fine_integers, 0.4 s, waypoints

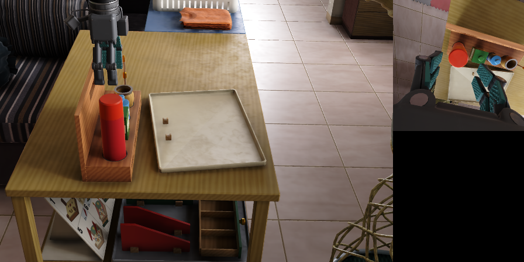R 887 184 291, 0 0 -100, 17 -98 0, 72. Camera 502 1185 838, 14 -82 -56, -98 -19 3
88666,18401,29102,31293,2749,-28,7180

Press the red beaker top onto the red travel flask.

88691,18425,30805,31262,2754,-21,7183
